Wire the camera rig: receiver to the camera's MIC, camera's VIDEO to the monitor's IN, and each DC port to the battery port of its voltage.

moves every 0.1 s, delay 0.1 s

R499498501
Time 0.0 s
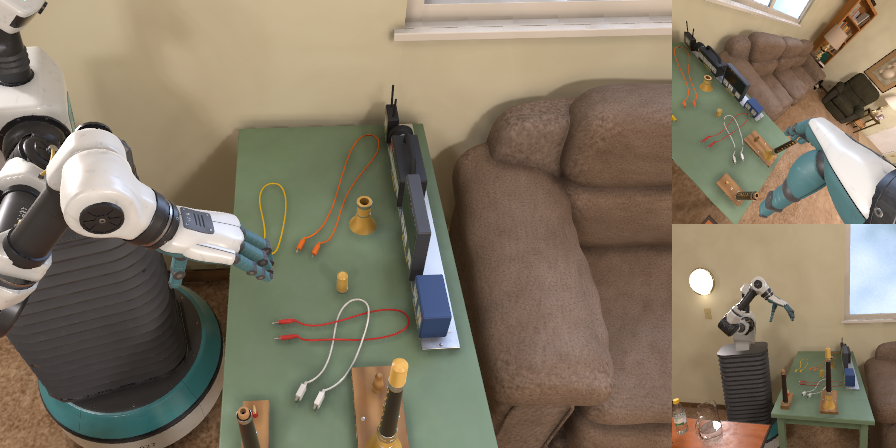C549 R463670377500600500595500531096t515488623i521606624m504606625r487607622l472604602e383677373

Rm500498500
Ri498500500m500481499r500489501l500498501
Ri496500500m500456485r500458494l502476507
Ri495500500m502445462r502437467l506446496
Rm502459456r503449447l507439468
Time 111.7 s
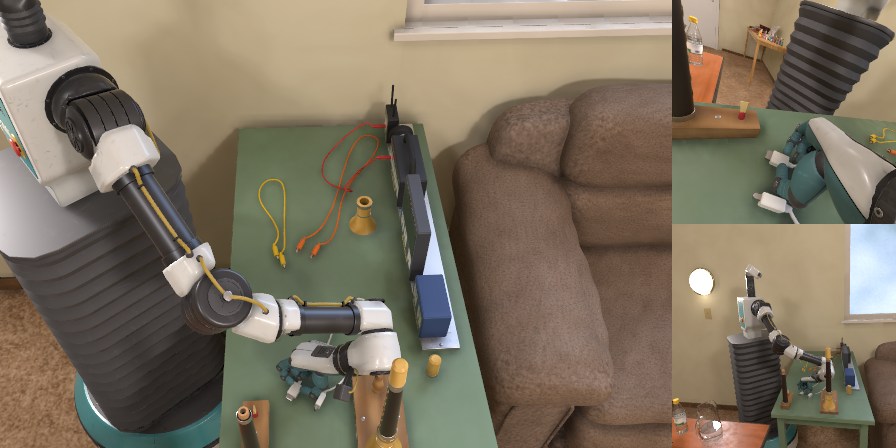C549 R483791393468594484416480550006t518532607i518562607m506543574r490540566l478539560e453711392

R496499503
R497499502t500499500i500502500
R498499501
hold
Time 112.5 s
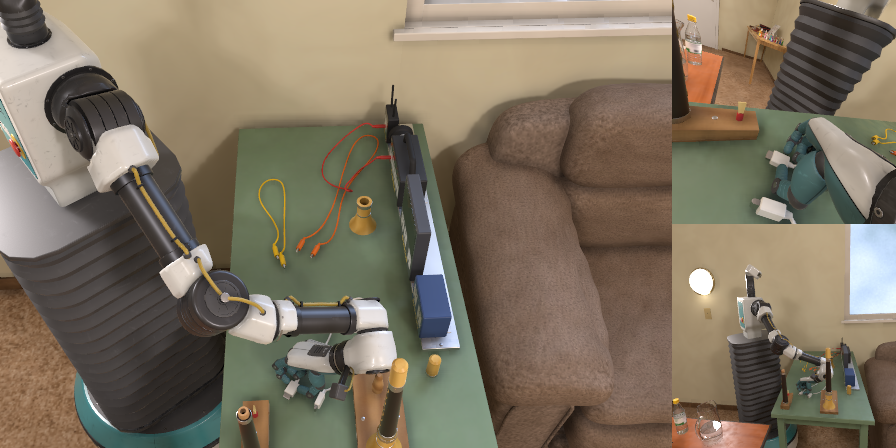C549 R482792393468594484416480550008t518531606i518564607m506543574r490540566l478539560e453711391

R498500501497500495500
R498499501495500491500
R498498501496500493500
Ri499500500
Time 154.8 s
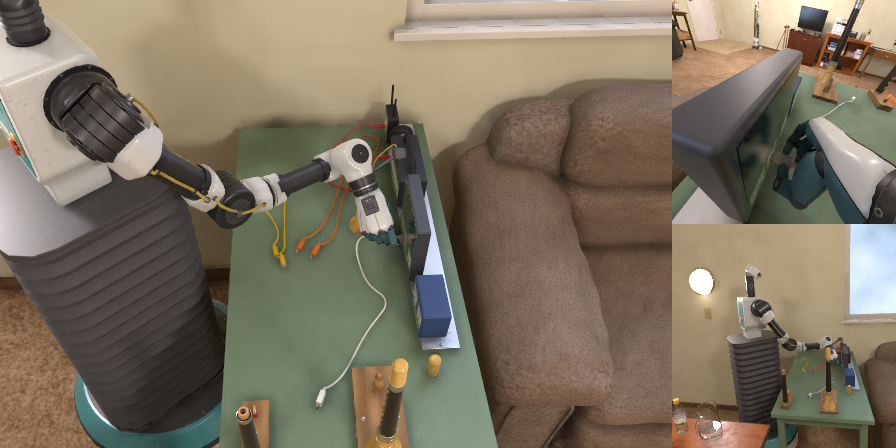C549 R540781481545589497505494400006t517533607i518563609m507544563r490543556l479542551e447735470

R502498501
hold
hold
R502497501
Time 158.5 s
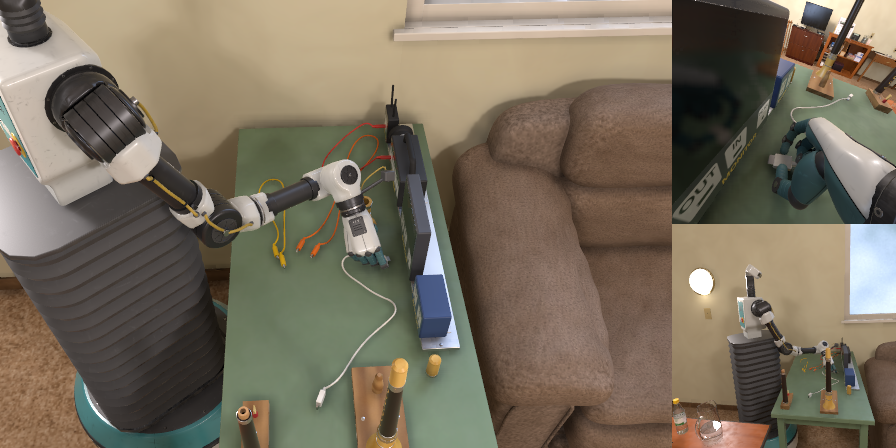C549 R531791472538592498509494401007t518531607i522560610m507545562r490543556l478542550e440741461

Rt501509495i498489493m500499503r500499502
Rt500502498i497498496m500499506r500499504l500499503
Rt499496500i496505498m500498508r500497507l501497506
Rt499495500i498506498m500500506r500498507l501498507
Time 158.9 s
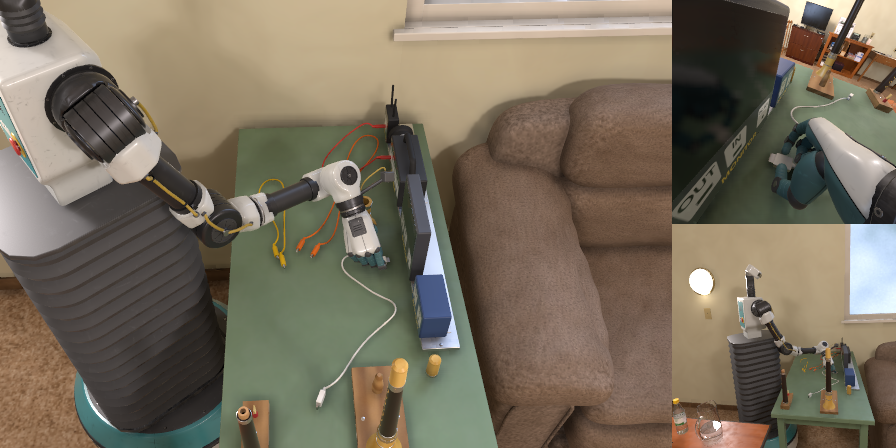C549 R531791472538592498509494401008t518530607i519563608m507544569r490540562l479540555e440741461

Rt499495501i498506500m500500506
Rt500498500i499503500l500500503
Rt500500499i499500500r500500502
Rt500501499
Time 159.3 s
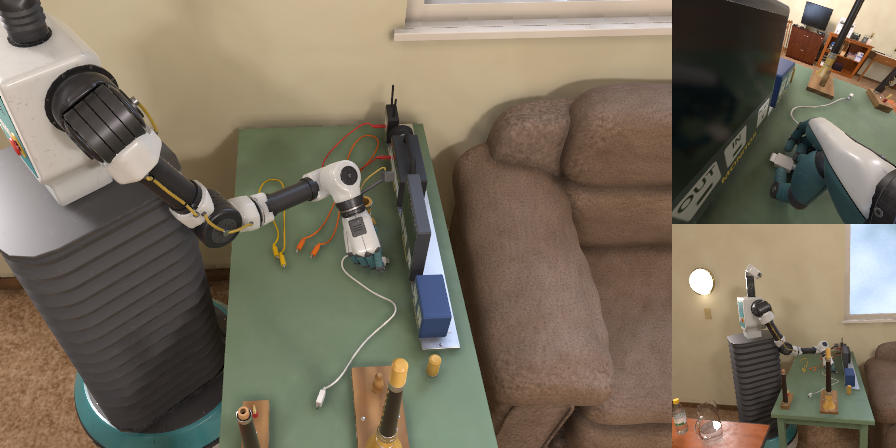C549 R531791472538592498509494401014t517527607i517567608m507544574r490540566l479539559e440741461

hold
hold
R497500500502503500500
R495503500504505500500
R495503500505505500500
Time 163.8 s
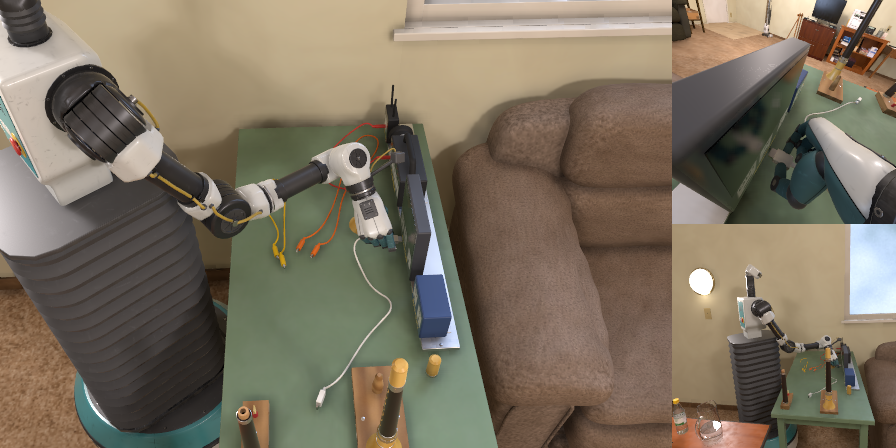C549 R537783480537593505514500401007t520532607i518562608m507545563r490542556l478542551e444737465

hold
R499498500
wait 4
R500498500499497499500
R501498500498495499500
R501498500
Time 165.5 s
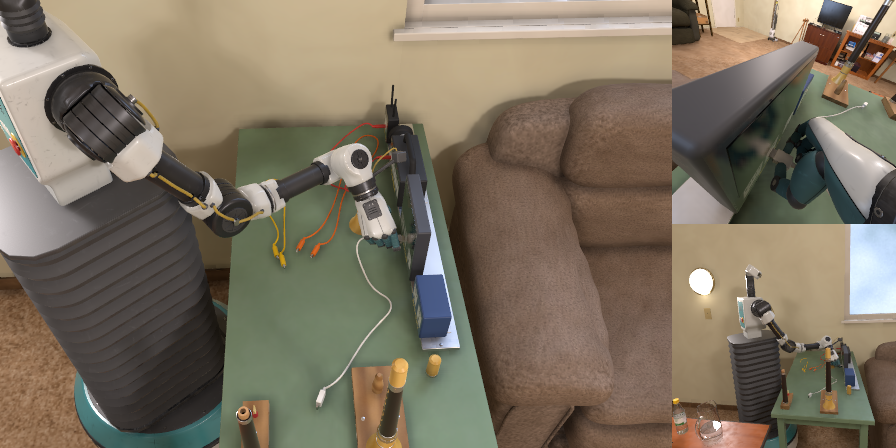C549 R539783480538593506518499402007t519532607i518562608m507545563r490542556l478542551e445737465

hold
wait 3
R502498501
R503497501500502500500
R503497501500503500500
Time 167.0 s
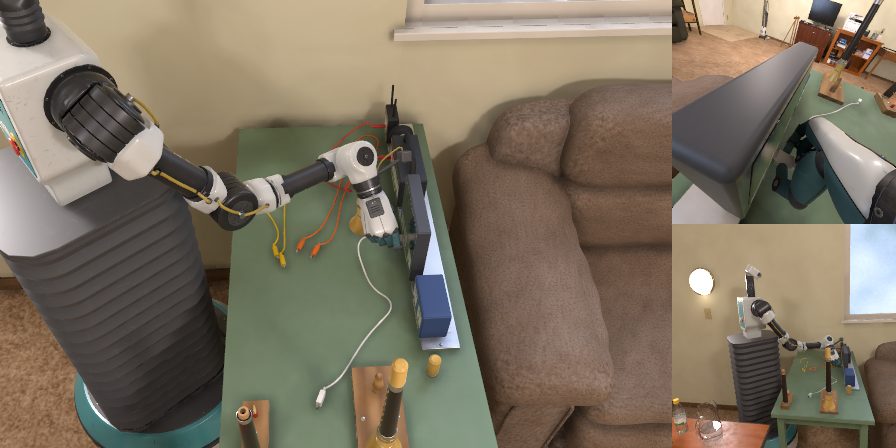C549 R540783481538593503511498401007t518532607i518562608m507545563r490542556l478542551e448735468

hold
hold
hold
R504497501
R505497501501501500500
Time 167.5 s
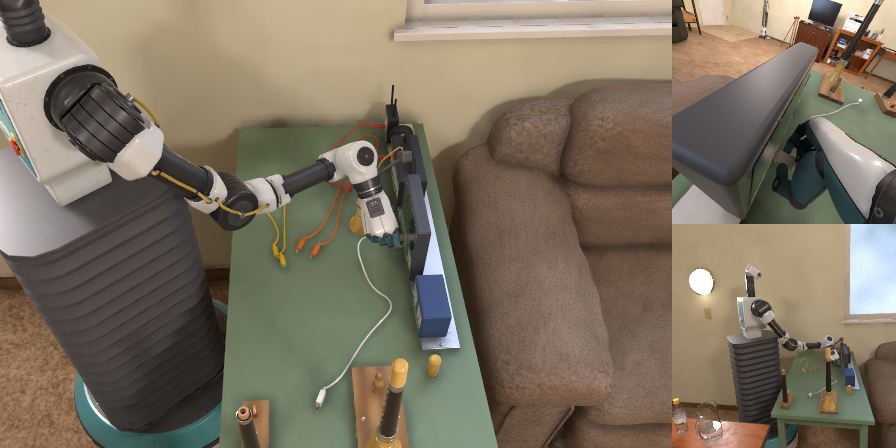C549 R541783481538593503511498401006t517532607i518563609m507545563r490542556l478542551e448735468

R506497501501502500500
R506497502500502500500
R505497502
R505497502500501499500
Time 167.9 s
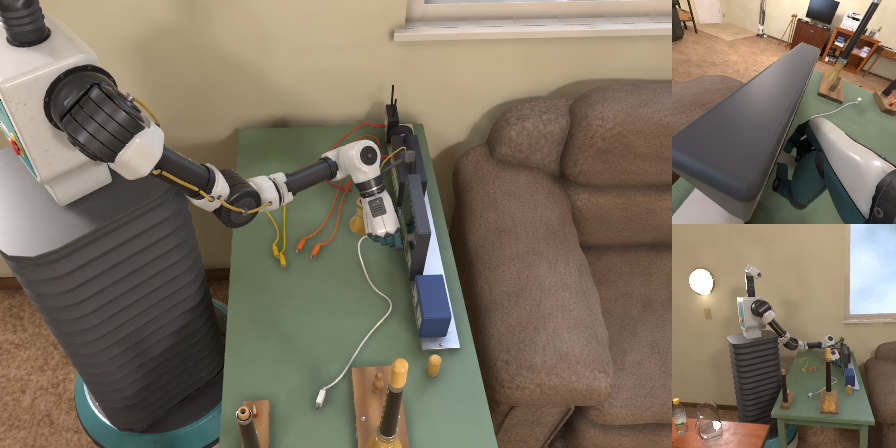C549 R542782481537593502509499400006t518532607i518563608m507545563r490542556l478542551e450733469

R505497501500502499500
hold
hold
hold
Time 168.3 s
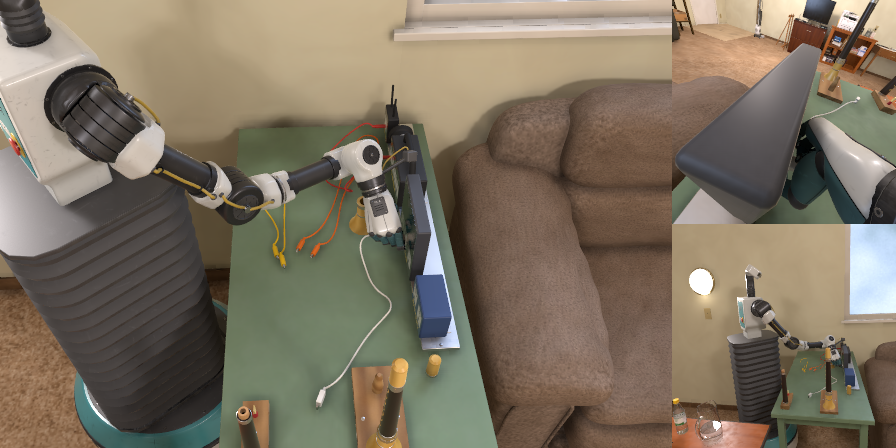C549 R542782481538592501507499400006t517532607i518563609m507545563r490542556l478542551e451733470

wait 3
R500497501
R498497501t504530479r500501500
Rt503522486i505478485m500499502r500500502l500499501
Rt500506496i501494495m500500506r500499504l501498506
R498497501t499492499i499507499m500499510r500499506l501498505
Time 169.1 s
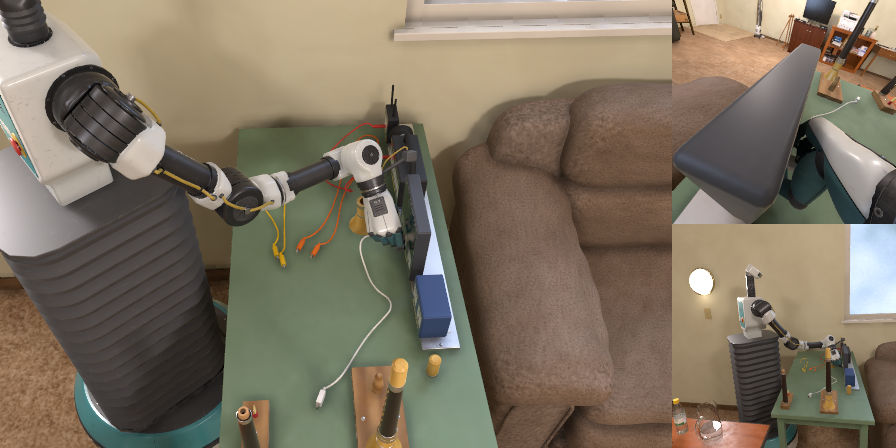C549 R542782481538592502507499400006t517532607i518563608m507544567r490542559l478540554e450733470

Rt499490500i499509499m499499509r500499504l501499507
Rt500488501i499510500r500499503
Rt500495500i500505500m500500502r500500503l500500502
Rt500499500i500501500r500500502l500500501
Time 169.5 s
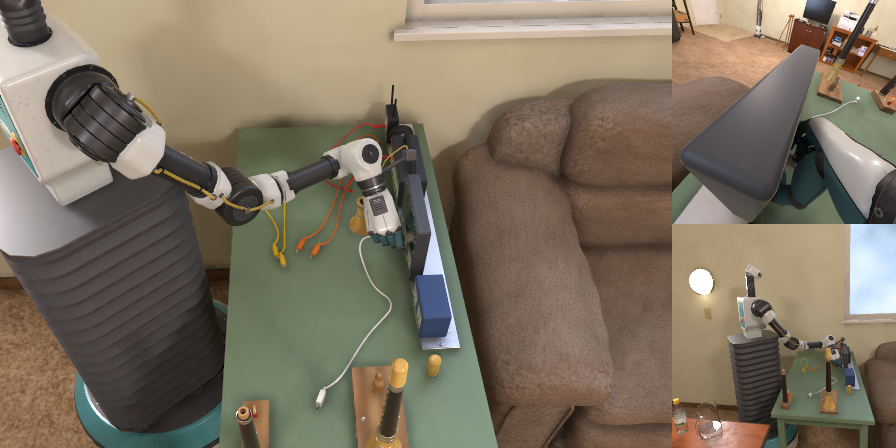C549 R542782481538592502507499400022t517521607i517573608m506543574r490541563l479539559e450733470

Ri500499500r500500502
Rt500501500r500500502
Ri500499500r500499502
Rr500499502
Rr500499502
hold
R495493499500500498500t500502499i500498499r500501500
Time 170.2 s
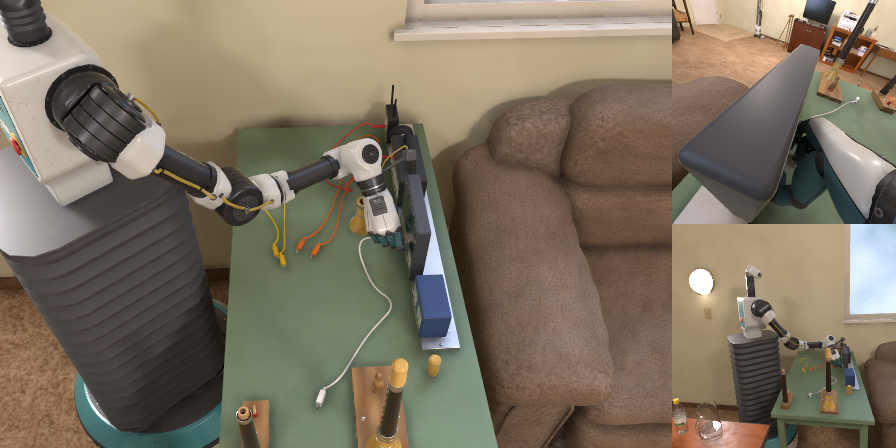C549 R542782481538592501507499400020t517523606i517571608m506543574r490540567l478539559e450733470

R489485499501500495500t500507498i501493498m500500498r500500498l501500498
R478474499501499491500t500503499i500497499m500500499r500500499l501500500
R468464498500498489500t501508498i501493498m500500497r500500497l500500498
R468465492498494496500t500497501i499503501m500500501r500500501l500500501
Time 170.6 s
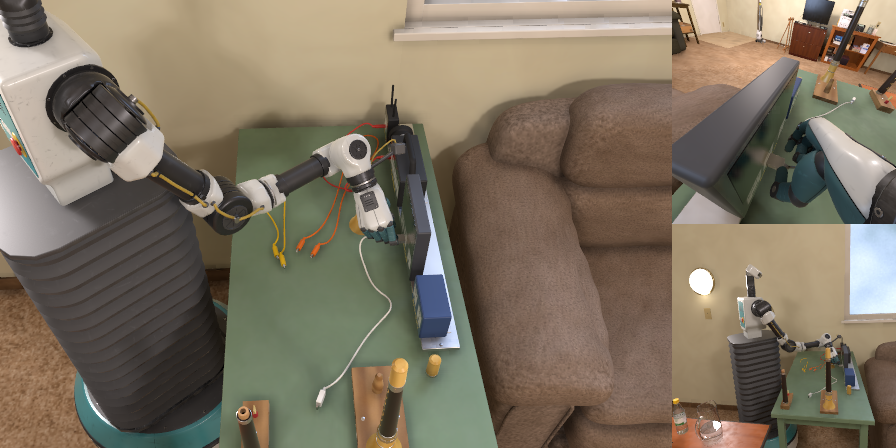C549 R533771480548587503509498400010t517529605i518565606m507543572r490540565l479539558e440739465

R478476486496488509500i499504502
R490487481493483519500i499505502
R496493481493481523500
R497495481493480524500
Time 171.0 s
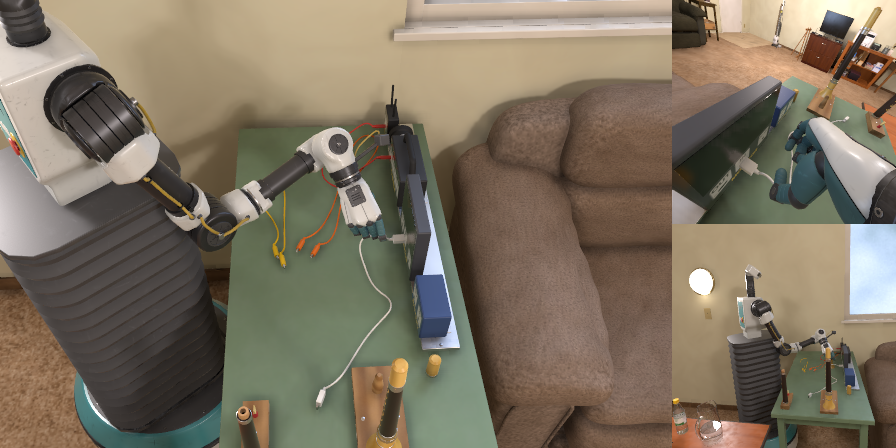C549 R528767473524597504533496406017t517525606i517570608m506543574r490540566l479539559e439741458

R496494482493480524500
R495494482493479524500
R495496483493479523500
R495497482494478523500
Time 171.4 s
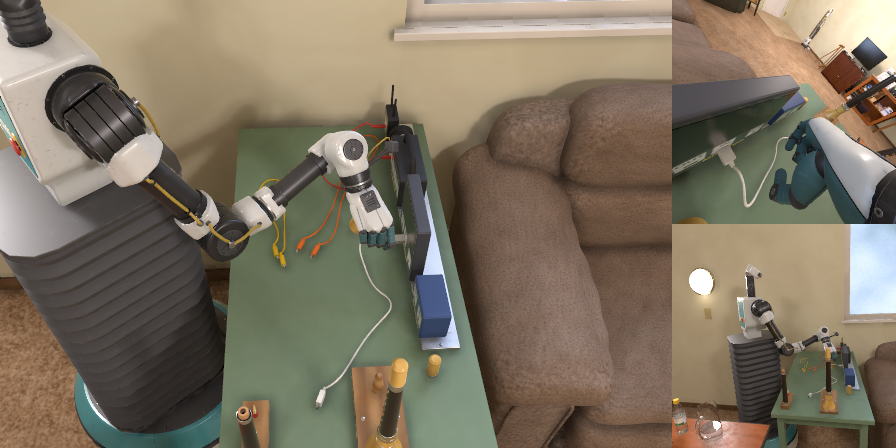C549 R525766465491600497560503420017t517524606i517570608m506543574r490540566l479539559e446739451

R496498482496478522500
R495498481497476520500
R494500482498474518500
R493501482500473518500
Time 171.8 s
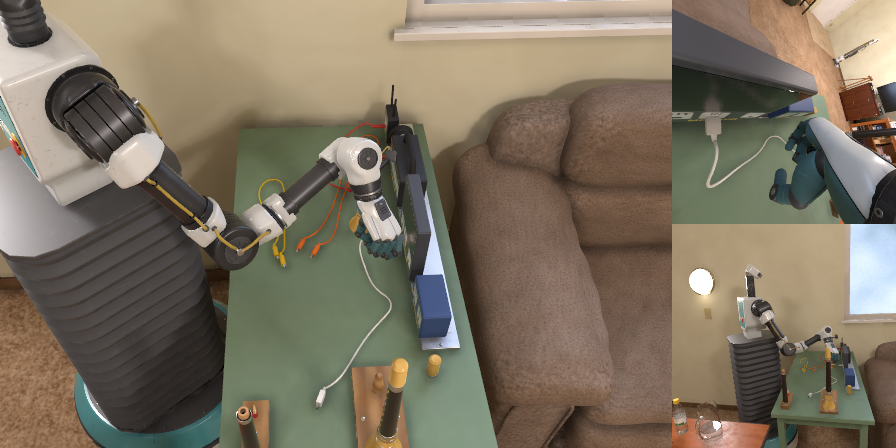C549 R523766458469594487578518440017t517524606i517570608m506543574r490540566l479539559e450737442

R494501482502473518500
R494501481503474518500
R493501481504475518500
R493501482504475518500
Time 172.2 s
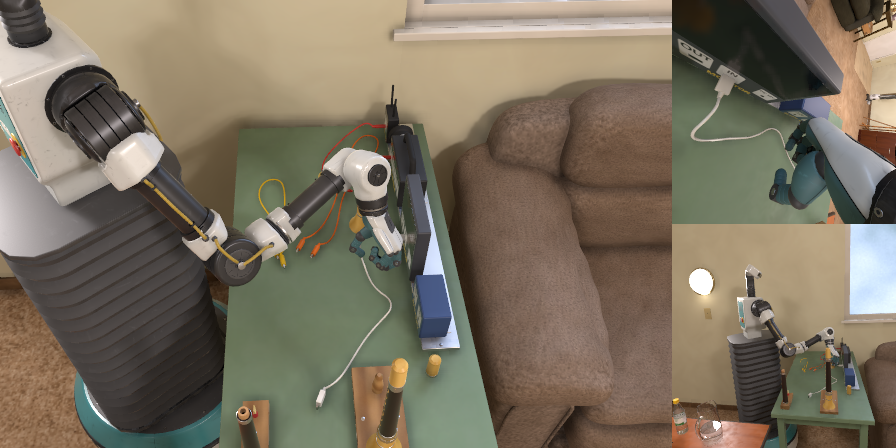C549 R520767449451583474587544477017t517524606i517570608m506543574r490540566l479539559e453734430

R493501482504475518500
R494501485503478515500
R495501488502484512500
R496500493502490507500
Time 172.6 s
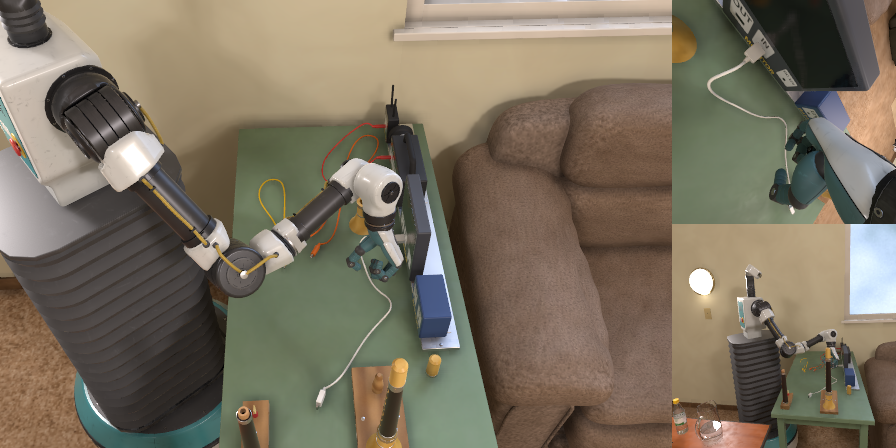C549 R518767443444574463580560501017t517524606i517570608m506543574r490540566l479539559e456730422

R498499497501495503500
hold
hold
hold
hold
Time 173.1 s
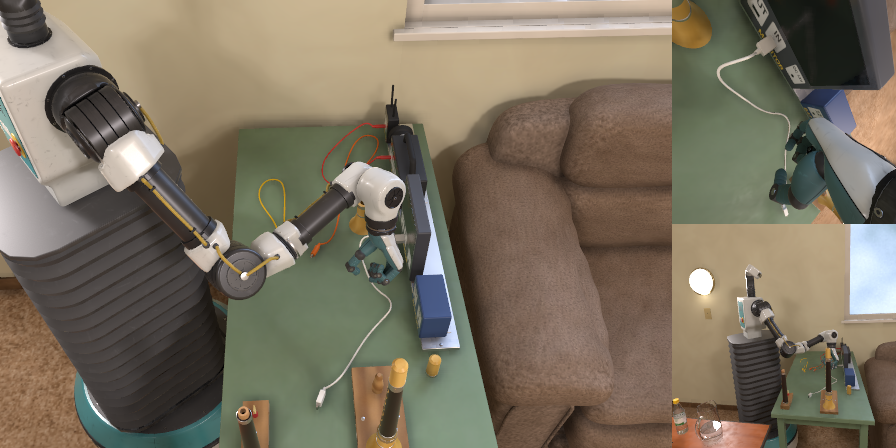C549 R517768442444573461578562505017t517524606i517570608m506543574r490540566l479539559e456729421

R498499497501495503500
R496500493502489507500
R494501487503482511500
R492501483504477514500
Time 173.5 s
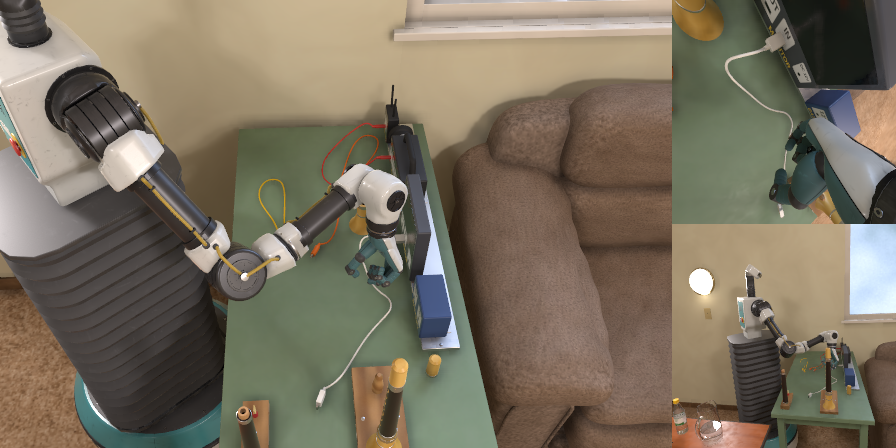C549 R516768438444568453568570520017t517524606i517570608m506543574r490540566l479539559e457728419

R491502481505474516500
R491502480506473516500
R490503480507473516500
R490502480508473516500
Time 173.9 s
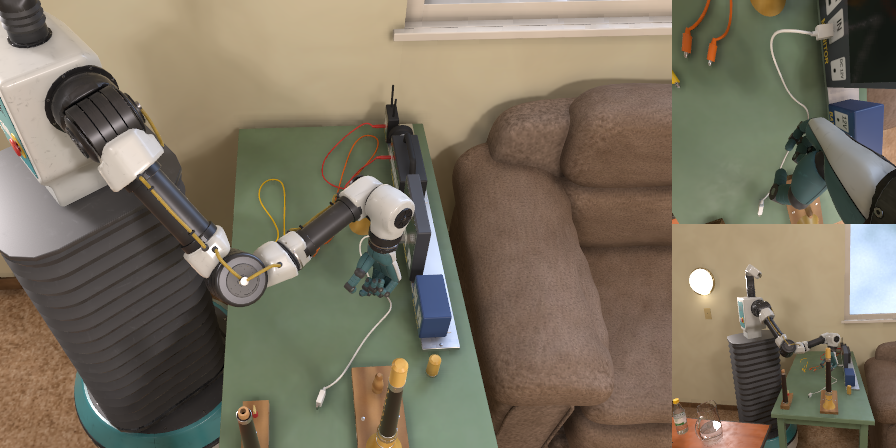C549 R513769430449561440542579545017t517524606i517570608m506543574r490540566l479539559e458724412

R490502480509473516500
R490502480511473515500
R490502480512473515500
R490502480512473515500
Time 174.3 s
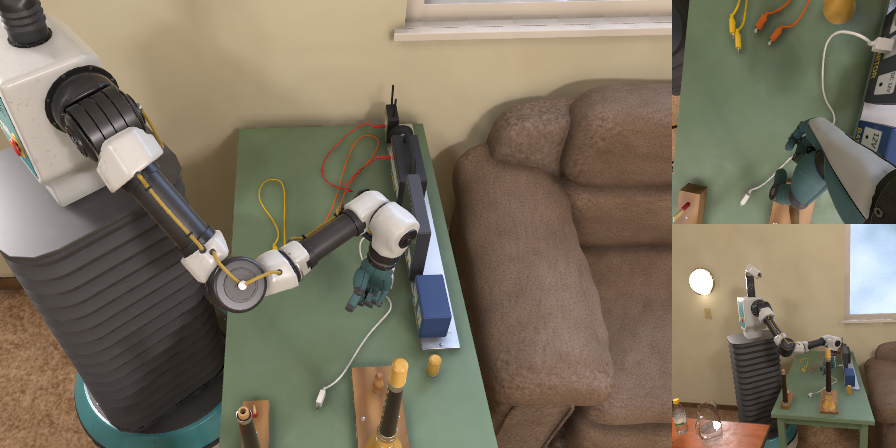C549 R509771421463561430498574567017t517524606i517570608m506543574r490540566l479539559e458720406

R490502480513473514500
R490503479514473514500
R491503478514474513500
R490503478515475513500
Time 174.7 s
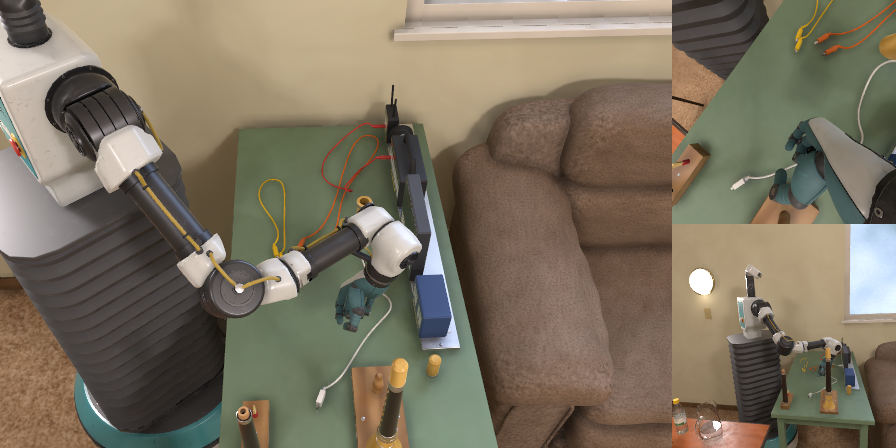C549 R507773413475568431463559572017t517524606i517570608m506543574r490540566l479539559e458715400

R490504478517475513500
R490504478518475513500
R491505478520476511500
R491505477521477510500
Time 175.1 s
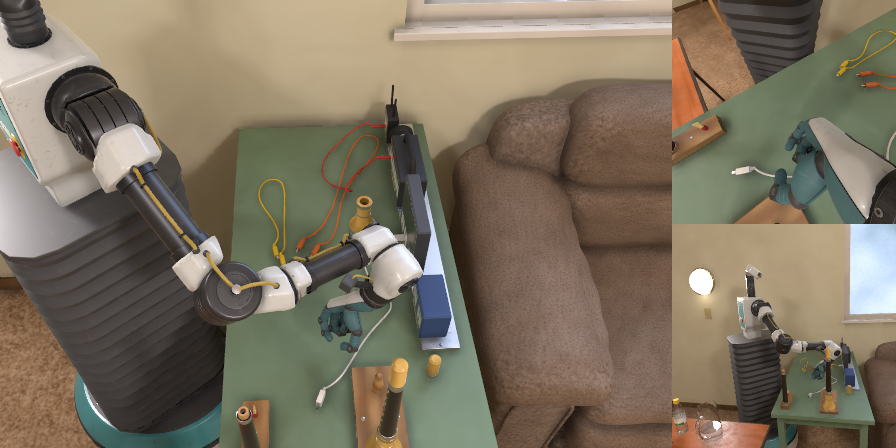C549 R503776404485581443431532564017t517524606i517570608m506543574r490540566l479539559e458710394

R492505477521479508500
R492505480520481507500
R493504484517484506500
R494503487514486505500
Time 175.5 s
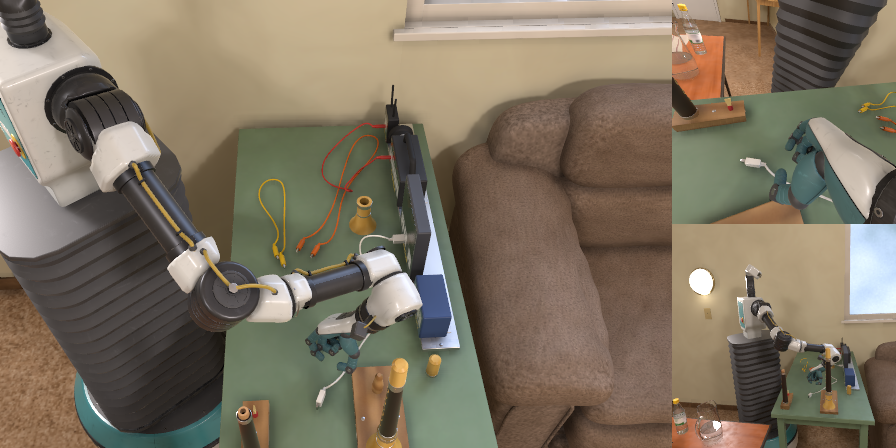C549 R500780396489593466412506547017t517524606i517570608m506543574r490540566l479539559e458705390

R496501490510490504500
R497500493506493503500
R498499498503497501500
hold
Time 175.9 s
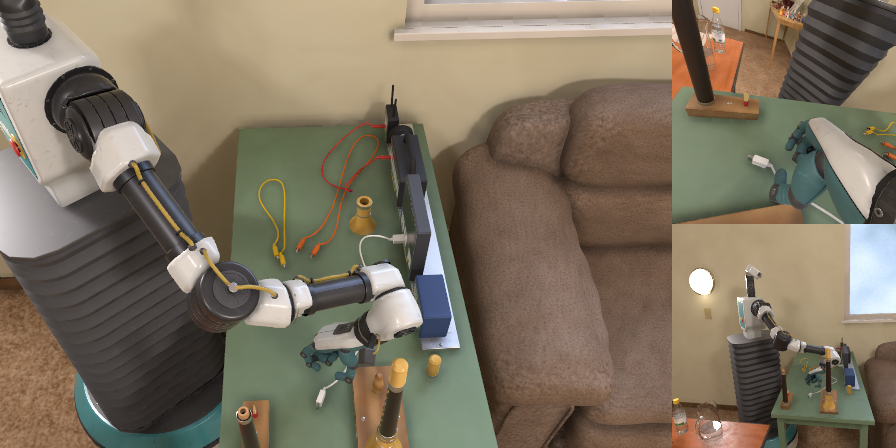C549 R500781394488595473408500539017t517524606i517570608m506543574r490540566l479539559e458704390

hold
hold
hold
R498502496502499501500t501505500i501495500
R498506492505499502500
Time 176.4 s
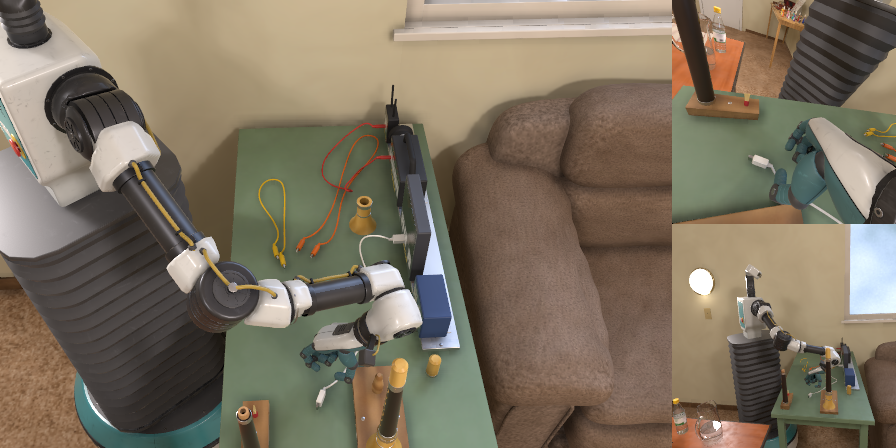C549 R500781393488596473408499539016t517525606i517569608m506543574r490540566l479539559e458705390

R497505493t500504500i500495500
Ri500495500
Rt500501500i501495500
Rt500502500i501495500
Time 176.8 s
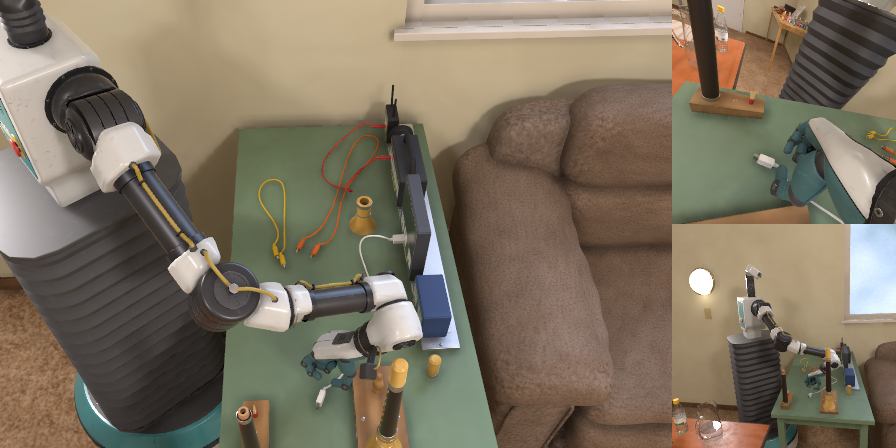C549 R499783391487596477408497538008t517530606i518561608m507543574r490540566l479539559e458706391

Rt500503500i500495500
Rt500504500i500495500
Rt500504500
R499499499501500500500t500504500
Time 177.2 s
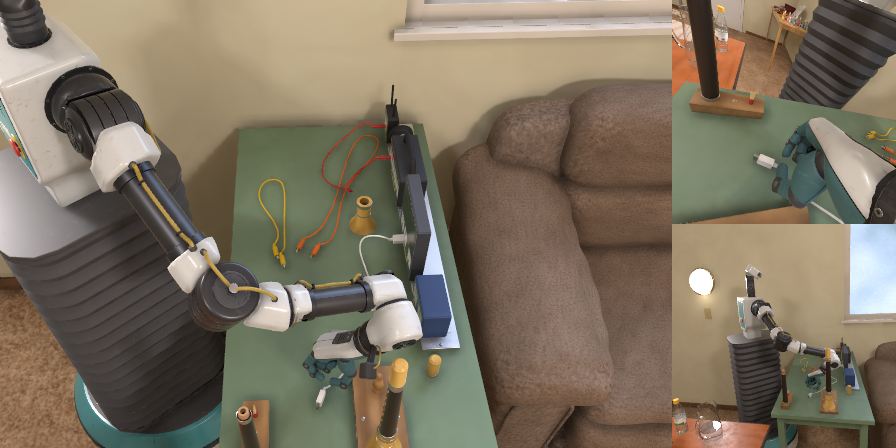C549 R499783391487596477408497538001t518534606i519556608m507543574r490540566l479539559e458706391

R499504493504500501500t500503500
R498510488507500502500t500503500
R497513489506500502500t500499500
R497511494503499501500t500501498i500497498m500500499r500500499l500500499
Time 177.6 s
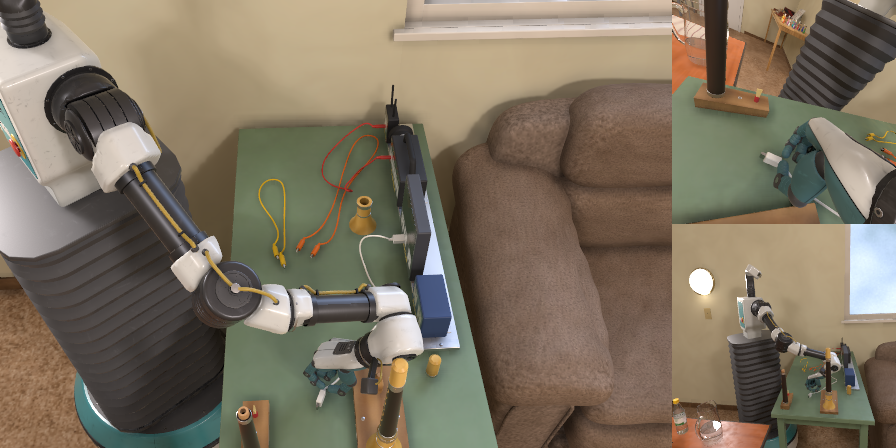C549 R499787387484598485408491538000t518536606i519556608m507543574r490540566l479539559e459709395

R498507499t500500499i500499499m499500500l501500500
R498502501500500500500t501504498i501496498m500500499r500501498l500500499
R496499502t501506498i501495498m500500497r500500497l500500497
R494498502t501506497i501494497r500500497l500500497
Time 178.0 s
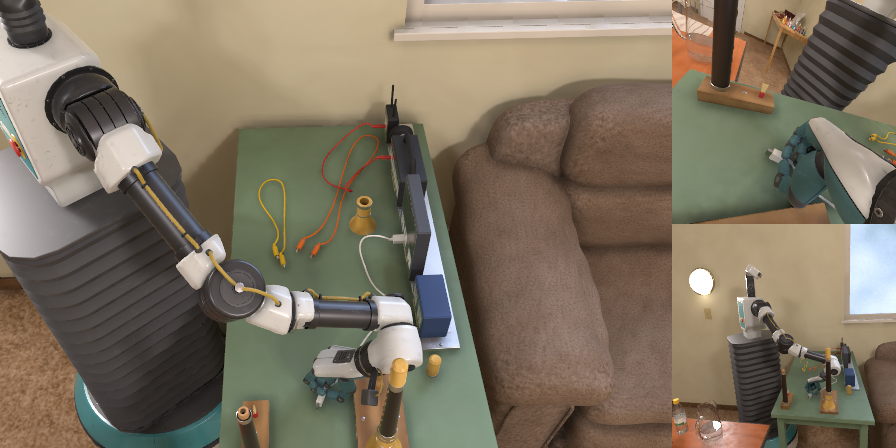C549 R498789387484598485408491538000t518539604i519552606m506543572r490540564l479539558e459711397

R493498503t499499502i499504502m500500502r500500502l500500502
R493497503m500500502r500500502l500500502
R494498503m500500502r500500502
R494499502m500500501r500500501l500500501
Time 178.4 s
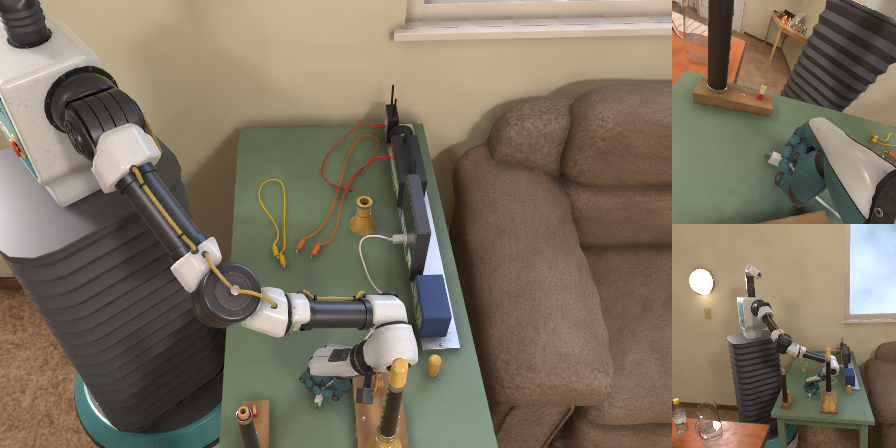C549 R496789388484598485408491538000t517538606i519555607m507543573r490540565l478539559e457710394

R494501502
R493502502
R494503502499500498500i499502502
R494504502499500496500
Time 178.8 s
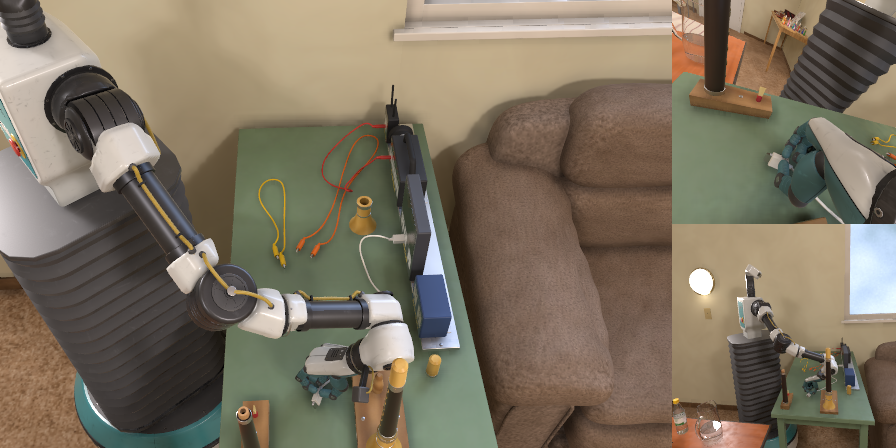C549 R495789389485598484408492538000t517537606i519556606m507543574r490540566l478539560e456709392

R496504502t501501500
R499504501t501504499i500497500m500500499r500500499l501500499
Rt501503499i501495498m500500497r500500497l501500497
Rt500503498
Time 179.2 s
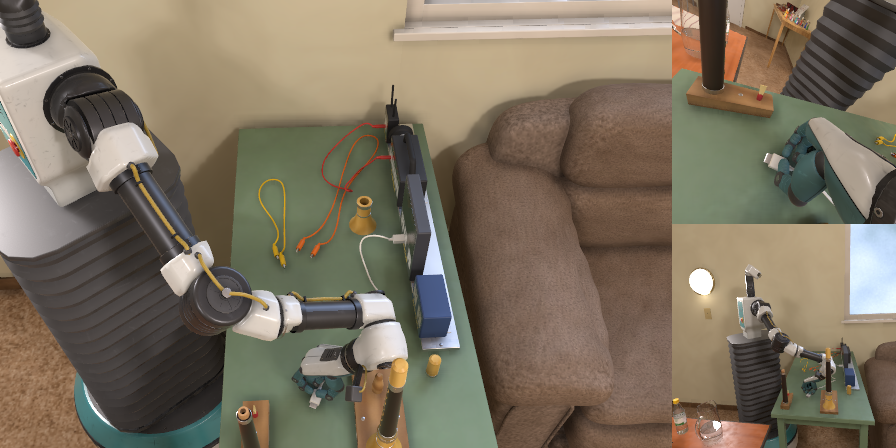C549 R494791389488598484408495538000t518540605i519554607m507543572r490540564l479539558e455708390

Rt500503498i501496498m500500497r500500497l500500497
Rt499498502i499502502m500500502r500500502l500500502
Ri499502502r500500502l500500502
Rl500500503
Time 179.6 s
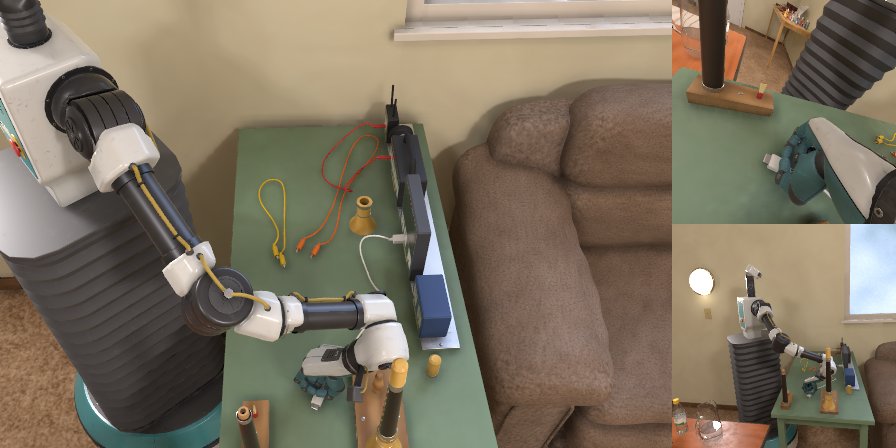C549 R494791389488598484408495538000t517540606i519556608m507543573r490540565l479539559e455708390

Rt500498500m500500502r500500501
R499498501
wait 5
R503498500499501500500
R506497499
